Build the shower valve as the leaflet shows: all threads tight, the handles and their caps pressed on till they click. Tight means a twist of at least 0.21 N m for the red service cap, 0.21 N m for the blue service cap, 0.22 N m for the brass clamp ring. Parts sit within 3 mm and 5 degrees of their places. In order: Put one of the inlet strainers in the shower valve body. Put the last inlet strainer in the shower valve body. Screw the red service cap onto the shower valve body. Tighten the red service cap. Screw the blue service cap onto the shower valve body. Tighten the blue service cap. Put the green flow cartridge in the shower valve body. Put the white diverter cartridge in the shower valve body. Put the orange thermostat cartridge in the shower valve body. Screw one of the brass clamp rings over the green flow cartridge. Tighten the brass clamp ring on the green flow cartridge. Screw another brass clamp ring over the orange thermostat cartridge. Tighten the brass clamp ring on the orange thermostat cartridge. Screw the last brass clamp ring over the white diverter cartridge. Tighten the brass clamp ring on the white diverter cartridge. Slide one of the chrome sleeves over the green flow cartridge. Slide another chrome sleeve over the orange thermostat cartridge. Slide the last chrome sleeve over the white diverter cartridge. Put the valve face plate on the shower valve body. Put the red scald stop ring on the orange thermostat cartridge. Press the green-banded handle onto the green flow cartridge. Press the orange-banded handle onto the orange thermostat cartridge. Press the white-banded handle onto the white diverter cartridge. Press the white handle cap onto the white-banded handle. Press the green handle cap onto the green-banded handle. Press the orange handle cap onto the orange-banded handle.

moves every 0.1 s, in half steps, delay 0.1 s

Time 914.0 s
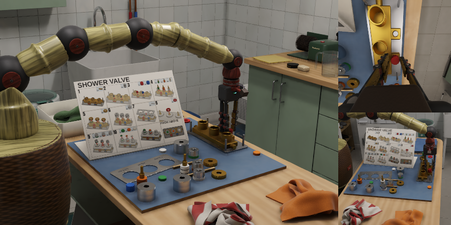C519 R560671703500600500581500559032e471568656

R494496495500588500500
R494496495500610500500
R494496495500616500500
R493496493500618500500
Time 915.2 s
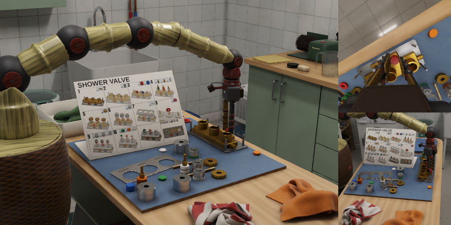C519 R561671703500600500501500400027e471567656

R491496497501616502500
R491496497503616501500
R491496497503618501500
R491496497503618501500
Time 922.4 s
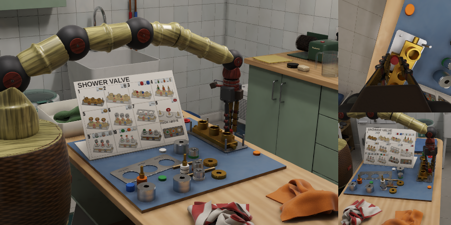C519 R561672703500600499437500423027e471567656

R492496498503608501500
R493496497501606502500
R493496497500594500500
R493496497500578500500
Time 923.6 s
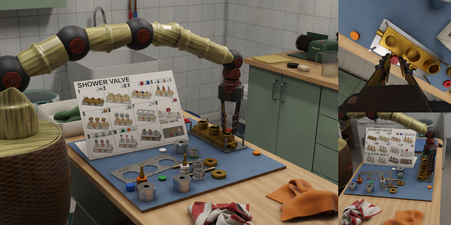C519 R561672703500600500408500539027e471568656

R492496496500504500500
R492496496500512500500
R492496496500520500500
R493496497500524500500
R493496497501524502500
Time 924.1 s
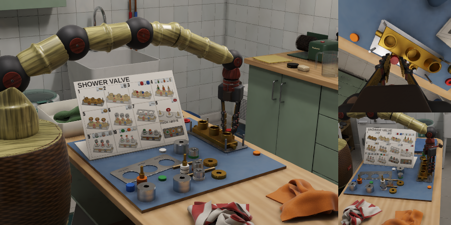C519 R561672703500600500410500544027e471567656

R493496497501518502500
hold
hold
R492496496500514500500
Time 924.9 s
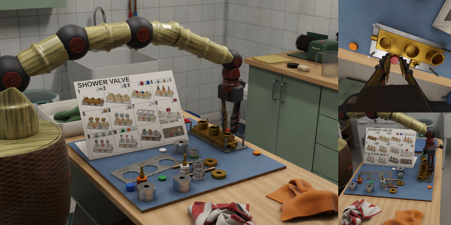C519 R561672703500600500421500561027e471567656

R493496497501510502500
R493496497501518502500
R492496496500524500500
R492496496500522500500
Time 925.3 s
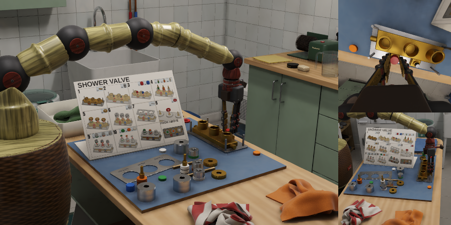C519 R561672703500600500423500564027e471567656

R492496496501516502500
hold
hold
R495496496500500500500
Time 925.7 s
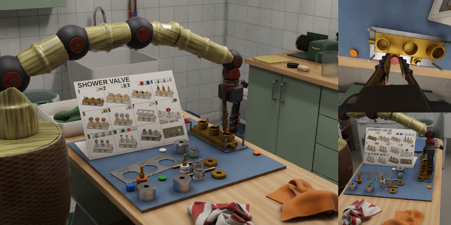C519 R561672703500600500431500573027e471567656

hold
hold
hold
R495496496500500500510
R495496496500500500508
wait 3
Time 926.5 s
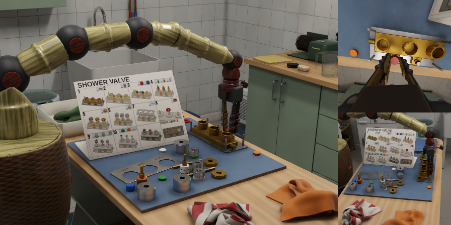C519 R560672703500600500431500572030e471567656

hold
R499494496
R498480497
R495460496500496500500
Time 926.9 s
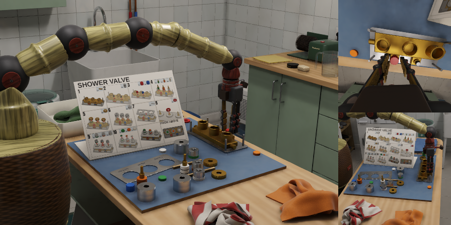C519 R560671703500600500431500573035e471567656

R484434484500476500500
R469422465498454501500
R452424444500442500500
R439442428501436502500
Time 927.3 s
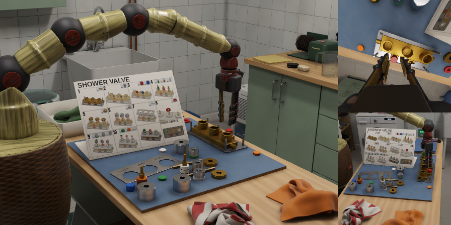C519 R556659699501600500417501556035e468555654

R432460418499434503500
R429472415498434501500
R427482414498434501500
R427486414497434502500
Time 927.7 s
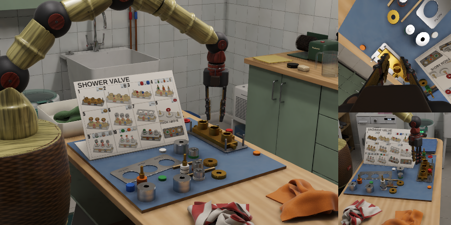C519 R542651682501600501401501511035e458533644

R427490414497434502500
R426494413499434503500
R426496413499434503500
R426498413498434501500
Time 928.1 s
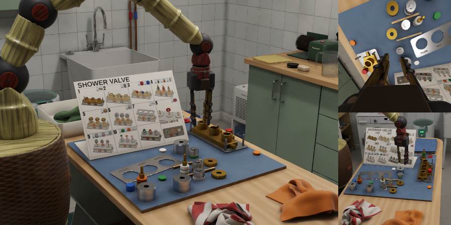C519 R527650665501600501407501464035e447519634

R427498414498434501500
R426498413497434502500
R427496414497434502500
R425498416498434501500
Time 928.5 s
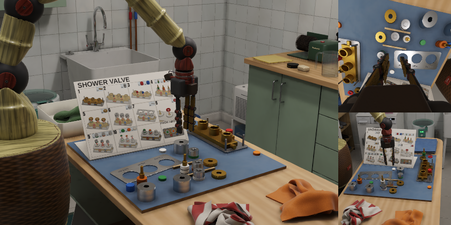C519 R512650647501600500435501424035e437510625

R427498414498434501500
R426500413498434501500
R427502414498434501500
R425506416498434501500
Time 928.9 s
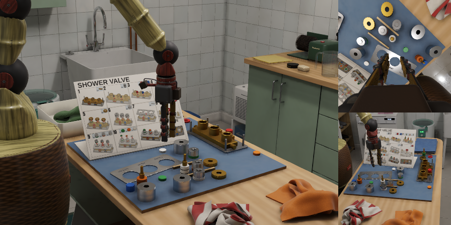C519 R497650629501600501477501403035e427503616

R428510416497434502500
R428514416497434502500
R430526419498434501500
R431536421498434501500
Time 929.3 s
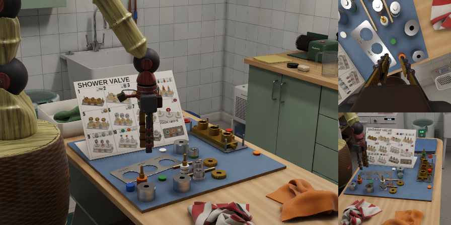C519 R482653611500600501525501403035e419500609

R441552431497436499500
R457564447497440499500
R471566469498454501500
R488554486498470501500
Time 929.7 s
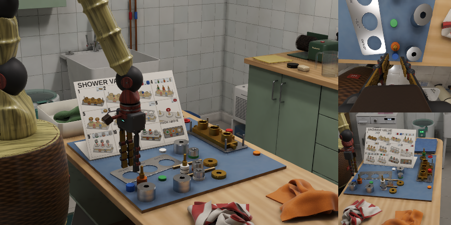C519 R471665598500600501564501423035e420502602

R498530497497486499500
hold
hold
R496496501
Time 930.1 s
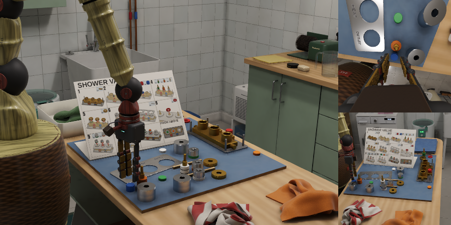C519 R470671597500600500571500430035e425506601

hold
hold
hold
R498498501
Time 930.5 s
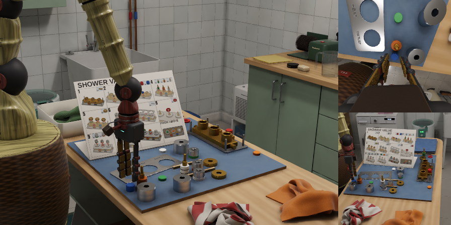C519 R470671598500600500571500430035e425506601

hold
hold
R497510499
R494524499
R494530499
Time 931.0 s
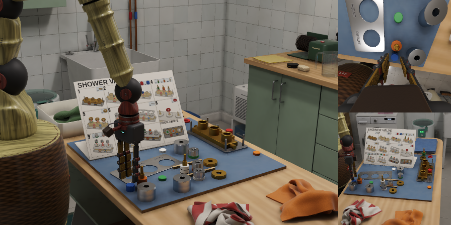C519 R470673598500600500571500430035e426507601

R497528499
R498520501
R498510501
R497502499
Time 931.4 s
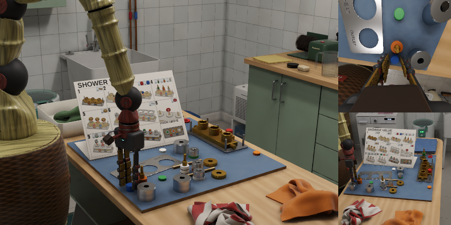C519 R470678598500600500571500430035e431511601

R497500499
hold
R498498501500498500482
hold
hold
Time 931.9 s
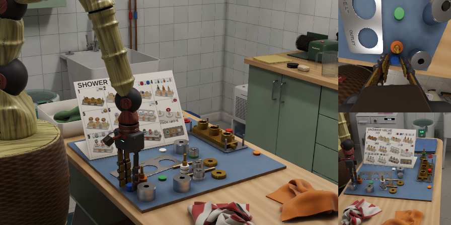C519 R470679598500600500571500430035e432512601

hold
hold
hold
hold
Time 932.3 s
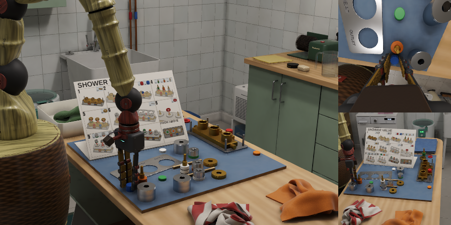C519 R470679598500600500572500430028e432512601

hold
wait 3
R497496499
R496496501
R496496501
